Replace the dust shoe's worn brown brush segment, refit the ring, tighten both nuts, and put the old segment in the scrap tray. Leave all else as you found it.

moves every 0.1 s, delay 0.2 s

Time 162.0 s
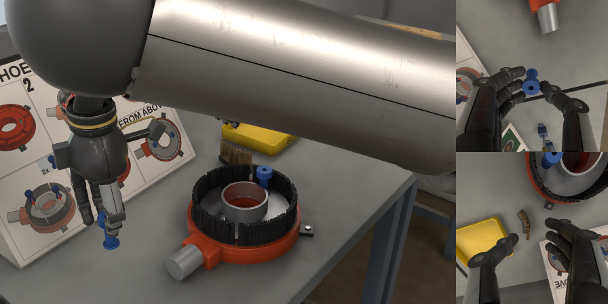C532 R506616471496600494428493431042t500469645i523528646m500530647r477529646e572518505 L462618395500600500548500412023t500520645i523481646m500479647r477483646e485526326

R499523504 L541498524499491499500t500498500i500499500m500505499e498499520
R500518501 L543499525500491499500t500495499i500501500m500506499r500501500e498499523
R501509499 L543500525500491500500t500492497i500503499m500506498r500502499e499499525
R502502499500500500500 L543499525500491500500t500494498i500502499e500499527
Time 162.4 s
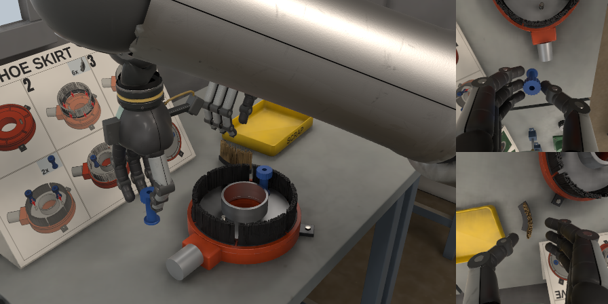C532 R505625476495600494435492424042t500469645i523528646m500530647r477529646e572523507 L478615404500600500558500418024t500522645i523480646m500480647r477482646e486521332

L542499523500491499500t500496499i500501500m500505499e501499528
L537499520500492499500t500498500i500499501r500500501
L528499516500494500500
L518500510501496500500r500499500
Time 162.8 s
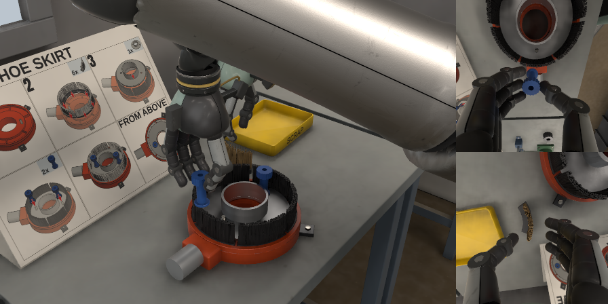C532 R505626476495600494435492424042t500469645i523528646m500530647r477529646e571524507 L495615414500600499568500427023t500520645i523482646m500479647r477484646e486520343

L509500504m500505499
L503499500t500498500m500504499r500499500
R501499498 Li500499500
hold
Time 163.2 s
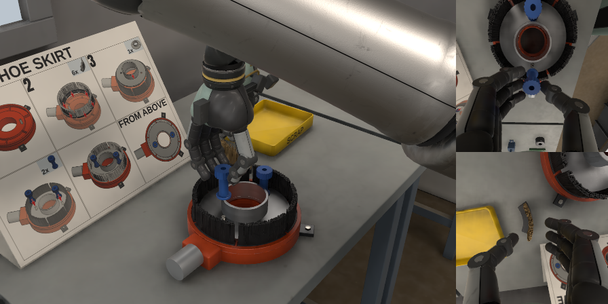C532 R505626476495600494435492424042t500469645i523528646m500530647r477529646e571524507 L502615418500600500572500430023t500521645i523481646m500480647r477483646e486520349

Lt500498499r500499500
Lm500503499
hold
hold
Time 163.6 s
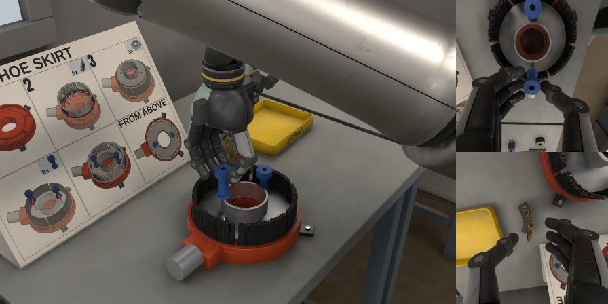C532 R505626476495600494435492424042t500469645i523528646m500530647r477529646e571524507 L502615418500600500572500430024t500522645i523480646m500480647r477482646e486520349

hold
L501506499500505501500t500499500
L501513499501512501500
L501518499501516501500
